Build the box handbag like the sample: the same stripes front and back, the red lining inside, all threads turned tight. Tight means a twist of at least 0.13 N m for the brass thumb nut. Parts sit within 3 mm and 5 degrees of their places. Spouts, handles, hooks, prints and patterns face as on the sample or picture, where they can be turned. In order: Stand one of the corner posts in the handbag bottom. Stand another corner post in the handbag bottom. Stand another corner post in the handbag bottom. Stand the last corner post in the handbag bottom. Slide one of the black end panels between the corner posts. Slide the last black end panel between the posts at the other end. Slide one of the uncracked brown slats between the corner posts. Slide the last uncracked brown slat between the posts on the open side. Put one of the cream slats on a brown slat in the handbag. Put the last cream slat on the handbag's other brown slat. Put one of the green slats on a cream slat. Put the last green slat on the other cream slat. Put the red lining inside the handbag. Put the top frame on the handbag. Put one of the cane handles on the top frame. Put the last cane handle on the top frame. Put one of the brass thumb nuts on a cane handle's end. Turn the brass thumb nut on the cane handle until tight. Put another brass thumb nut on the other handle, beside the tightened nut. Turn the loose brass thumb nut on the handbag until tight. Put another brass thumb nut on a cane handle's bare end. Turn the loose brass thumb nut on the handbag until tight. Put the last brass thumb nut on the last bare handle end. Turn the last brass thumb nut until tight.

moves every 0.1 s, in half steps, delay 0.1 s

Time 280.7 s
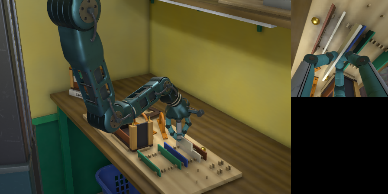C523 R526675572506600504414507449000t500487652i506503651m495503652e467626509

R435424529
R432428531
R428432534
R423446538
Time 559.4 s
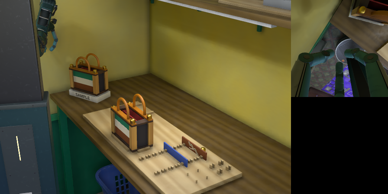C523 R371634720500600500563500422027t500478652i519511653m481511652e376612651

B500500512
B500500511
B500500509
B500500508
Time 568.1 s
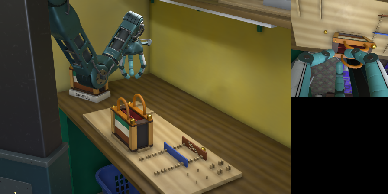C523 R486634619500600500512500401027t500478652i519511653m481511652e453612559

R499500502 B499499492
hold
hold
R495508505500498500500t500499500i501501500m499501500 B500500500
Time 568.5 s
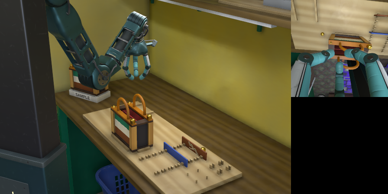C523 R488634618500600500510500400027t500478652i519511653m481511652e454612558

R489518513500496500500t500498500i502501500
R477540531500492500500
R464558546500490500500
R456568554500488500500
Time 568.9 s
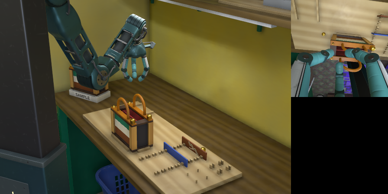C523 R485640623500600500514500401030t500476652i520512653m480512652e451612559

R454570557500486500500
R458574554502486500500
R461578549502488500500
R474584535502490501500
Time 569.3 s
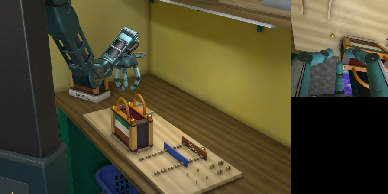C523 R476655634500600499523499403030t500476652i520512653m480512652e447612562

R484588520
R494590510502498500500
R499590502
R500584500
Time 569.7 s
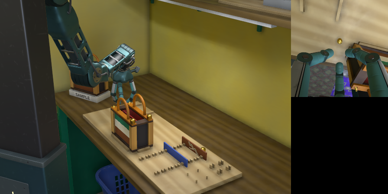C523 R473675638500600499527499404030t500476652i520512653m480512652e447611564

R500576498
R502552500
R502528500
R500510500
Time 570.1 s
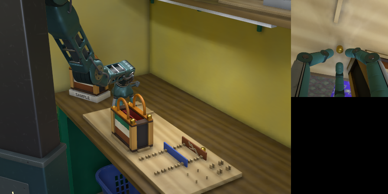C523 R473688638500600500527500404030t500476652i520512653m480512652e448610566

hold
hold
R500504500
R500512500
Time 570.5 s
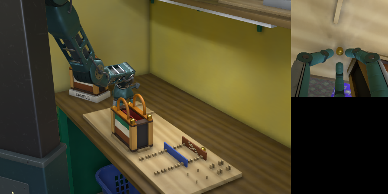C523 R472689638500600500527500404030t500476652i520512653m480512652e448610566

R500522500
R500530500t500502500i497498500m502499500
R500524500t500505500i495497500m504498500
R500514500
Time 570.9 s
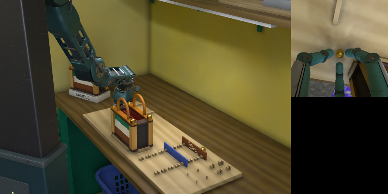C523 R472694638500600500527500404028t500477652i519511653m481511652e450608569

R500508500t500505500i495497500m504498500
Rt500505500i495497500m504498500
Rt500505500i495497500m504498500
R500500500t500501500i498499499m501499500
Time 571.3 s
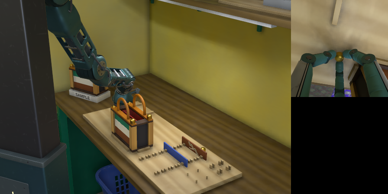C523 R473696638500600500527500404018t500483653i514508653m485509653e450608569

Rt500503498i494496496m505497497
Rt500507496i490494494m510495494
Rt500509495i488493493m511494493
Rt500508496m510494494
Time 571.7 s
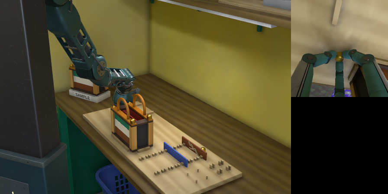C523 R473696638500600500527500404015t500484652i513508652m486508652e450608569

R500496500m510494495
R500488500i489494494
R500474500
R500444498500498500500
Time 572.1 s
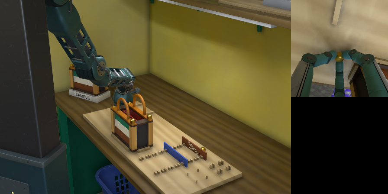C523 R473694638500600500527500404015t500484652i513507652m486508652e449609568

R498416492500494500500
R495402481500486500500
R490400469498478500500
R487402464498472500500
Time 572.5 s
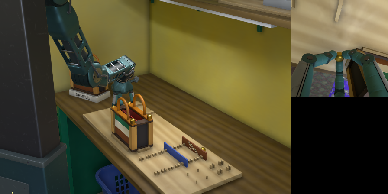C523 R472676636500600501534500406015t500484652i513507652m486508652e446613560

R486406462498468500500
R485424458499464502500
R485446456499462502500
R485472454498462500500
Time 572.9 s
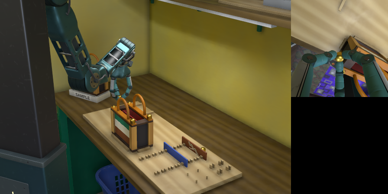C523 R469658627500600501555500417015t500484652i513507652m486508652e445615556

R485490454500464500500
R485500456500464502500
R486502460499468502500
R489508472498476500500
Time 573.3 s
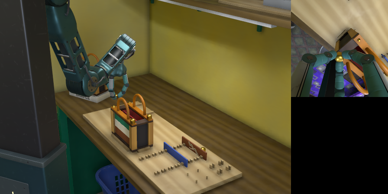C523 R466656617500600501575501434015t500484652i513507652m486508652e444616552

R494516483498484500500
R496518493
R500516498
R500512500
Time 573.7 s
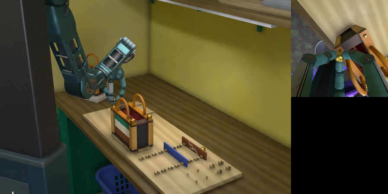C523 R464659614500600500581500442015t500484652i513507652m486508652e443617550

hold
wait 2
R500500500
R500504502
R500508502500498500500
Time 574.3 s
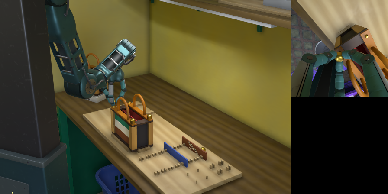C523 R464660614500600500581500442015t500484652i513507652m486508652e443617550

R500510500
R500508500
R500508500
R500506500
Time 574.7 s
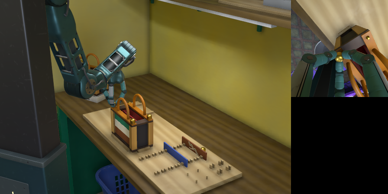C523 R464662614500600500582500442015t500484652i513507652m486508652e443617550

hold
hold
hold
R500498500502528500500
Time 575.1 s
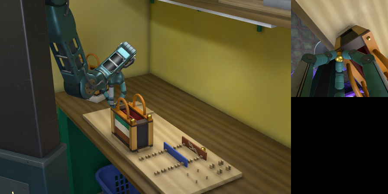C523 R464663614500600500582500442015t500484652i513507652m486508652e443617550

R500500500502556500500
R500500500500578498500
R500500500500588498500
R500500500502586500500
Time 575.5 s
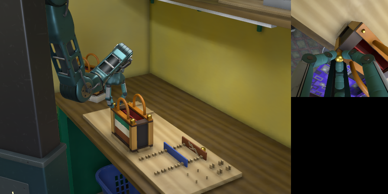C523 R464663614500600500549500413015t500484652i513507652m486508652e438619543

R500500500502574500500
R500498500500544500500
hold
Ri490494495m509493495
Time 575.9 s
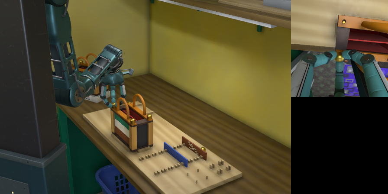C523 R464663614500600500508500400015t500484652i513508652m486508652e435620540

Rm509493495
Rt500506497i492495496m507495496
Rt500502499i497498499m502498499
R500500502t500499500i501500500m499500500
Rt500499500m499501500
Rt500498500i501501500m499501500
R500500500t500497500i502501500m498501500
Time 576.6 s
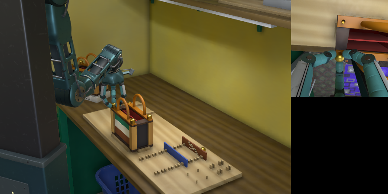C523 R464663614500600500508500400019t500482652i515509653m484509652e435620540

Rt500498500
hold
Ri502501499
Rt500499500
Ri502501500
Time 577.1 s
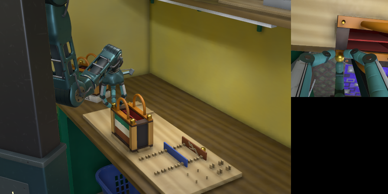C523 R464663614500600500508500400023t500480652i517510652m482510652e435620540

hold
hold
R498488500500470500500
R498478500500440500500t500502500i498499500m502499500
R500482500500428500500t500504500i496497500m504498500
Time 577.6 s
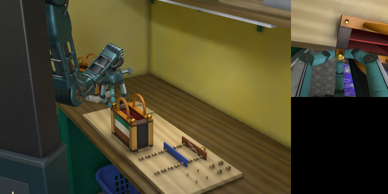C523 R464661614500600500529500404024t500480652i518510653m483510652e437619542

R502494500500428500500
R502498500500426500500t500504500i496498500m503498500
R500500500498426500500t500502499i496498498m504498498
R500502500498428500500t500501500i499499500m501499500
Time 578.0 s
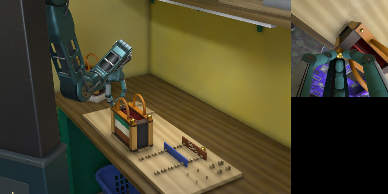C523 R464660614501600500575500434014t500485652i513508652m487508652e442617549

R500506502500440502500t500501500i497498499m503498499
R500510502500506502500t500504498i494496497m506497497
R500512500500578500500t500499500i499500500m500500501
R500510498500612498500t500502499i497498498m504498498
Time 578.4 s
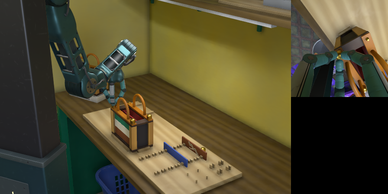C523 R465661614500600500574500433010t500486651i511506651m488507651e442617549

R498508499500620500500t500503499i496498498m506497498
R498504499500622500500
R498498500500606500500m505497498
R498494500502522500500
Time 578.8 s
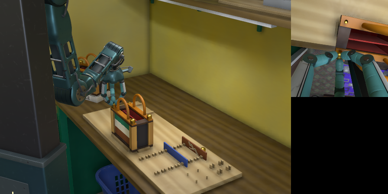C523 R464661614500600499501499400009t500486651i511506651m489506651e435620540

R498492500502436500500
R500494502500394500500i495497498
R500498502500384500500t500497502i503502502m495503503
R503504503500382502500
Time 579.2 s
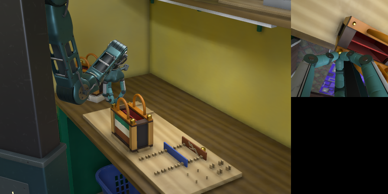C523 R464660614501600499560499420004t500488651i508505650m492505650e440618546

R500506502500404502500
R500506502500450502500i504502502
hold
hold
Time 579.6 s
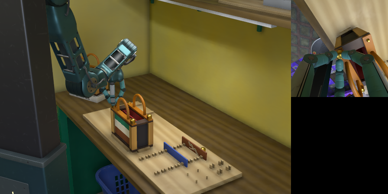C523 R464660614500600500588500453013t500485652i513507652m487507653e444616552

R500506498500538500500
R500512498500580498500
R500510498500604498500
R500508498500614500500
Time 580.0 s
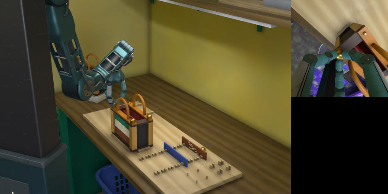C523 R464661614501600500557499418013t500485652i513508652m487507653e440618546

R500502498500618500500i499500500
R500498500500604500500
R500494500502522500500
R500490500502434500500
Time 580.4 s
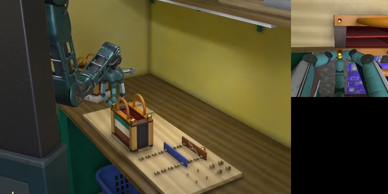C523 R464660614500600500503500400014t500484653i514508653m487508653e435620540

R500492500500392500500t500501500
R500498502500382500500
R500504502500382500500
R500508502500398502500
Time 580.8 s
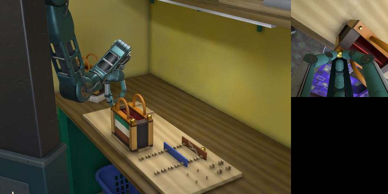C523 R464660614501600500576499435013t500485653i513507653m487508653e442617549

R500510502500478502500
R500512500500566500500
R500510498500610498500
R500506498500620500500m501499499
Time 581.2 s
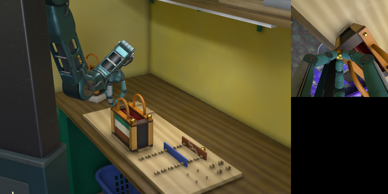C523 R464661614500600500559499419013t500485653i512507652m487508653e440618546

R500502498500622500500
R500498500500606500500
R498494500502524500500
R500492498502436500500t500501499
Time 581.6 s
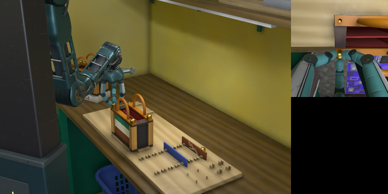C523 R464660614500600499503499400014t500485653i513508653m487507652e435620540

R500492500502392500500
R502496501502384500500
R503504503500382500500
R501508504500398500500
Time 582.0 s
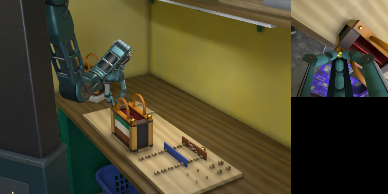C523 R464660614501600500576499435013t500486652i513507653m487507652e442617549

R500510502500480500500
R500512500500566500500t500500501
R499508496500610500500
R497506497500620500500
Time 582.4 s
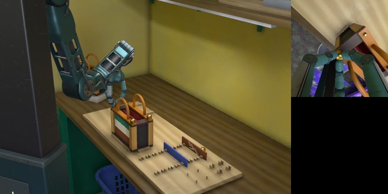C523 R464661614500600500558500419013t500485653i513507653m487508652e440618546

R500504498500622500500m501500501
R500498500500604500500
R498494500502524500500
R500492500502436500500
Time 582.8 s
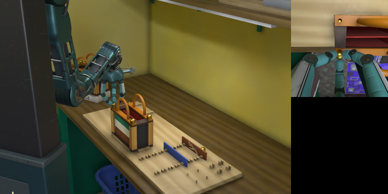C523 R464660614500600499503499400014t500485653i513508653m487507653e435620540

R502492500500392500500t500501499
R502496501500384500500
R500504502502382500500
R500508502502398500500
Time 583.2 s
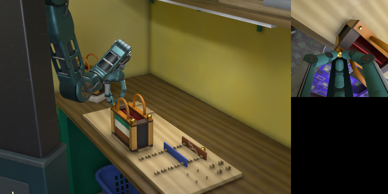C523 R464660614501600500576499435012t500486652i513507653m488507653e442617549

R500510502500480500500
R500512500498566500500t500499500
R500510498500610500500m500500499
R500508498500620500500
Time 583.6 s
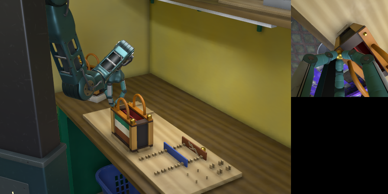C523 R464661614501600500558499419013t500485652i513507652m487507653e440618546

R500504500500622500500t500500501
R500498500502606500500
R498494500502524500500
R500492498500436500500
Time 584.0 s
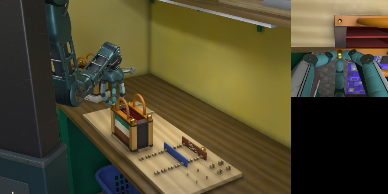C523 R464660614500600500503500400014t500485653i513508653m487508652e435620540

R502494500500392500500
R502498501502384500500
R501502504502382500500
R500508502500398500500
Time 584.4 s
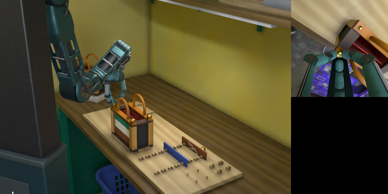C523 R464660614501600500576499435013t500485653i513507653m487508652e442617549

R500510502500480502500
R500512500500566500500
R500510498500610500500t500500499
R499506496500620500500
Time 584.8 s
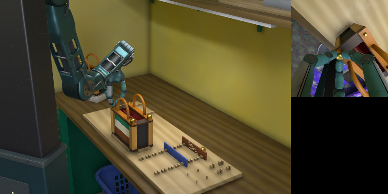C523 R464661614500600500558500419014t500485653i513507652m487508652e440618546

R500502498500622500500
R498498500500604500500t500502500m501500501
R498492500502524500500
R500490498502438500500
